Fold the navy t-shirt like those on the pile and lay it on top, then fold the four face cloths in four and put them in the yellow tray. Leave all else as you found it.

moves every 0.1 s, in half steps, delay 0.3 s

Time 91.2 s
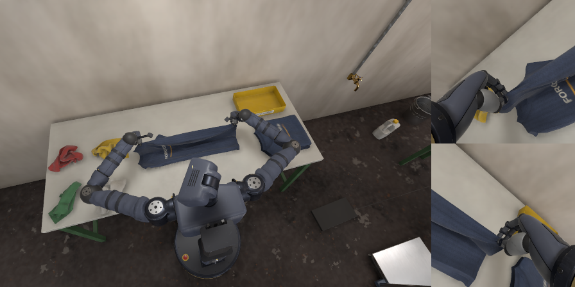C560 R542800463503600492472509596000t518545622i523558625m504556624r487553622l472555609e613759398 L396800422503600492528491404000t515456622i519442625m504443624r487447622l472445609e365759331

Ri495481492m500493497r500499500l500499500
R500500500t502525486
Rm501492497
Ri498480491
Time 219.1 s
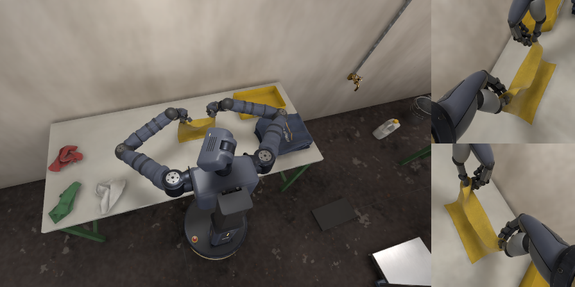C560 R505794475500600500428500569001t514543622i521558625m504559624r488555622l472556610e602756448 L460794462500600499468499405002t518458622i520440625m504441624r487444622l472442609e392759387

R489532534 L489532534
R489532534 L489532534
R489532534 L491532535
R491532535 L492532533
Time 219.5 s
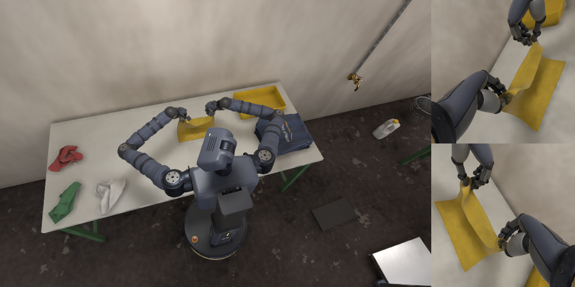C560 R503802483500600500428500569001t514543622i521558625m504559624r488555622l472556610e599760449 L458801470500600499468499405002t518458622i520440625m504441624r487444622l472442609e394762389

R492532533 L492532533
R491530531 L491530531
R492528527e483504504 L492528527
R494522521 L492522521
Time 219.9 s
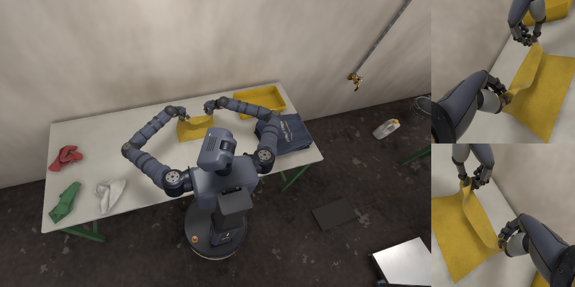C560 R500809490500600500428500569001t514543622i521558625m504559624r488555622l472556610e595763450 L456809478500600499467499405002t518458622i520440625m504441624r487444622l472442609e397766392

R496512516 L497514514
R500508506 L498506506
L499502502
hold
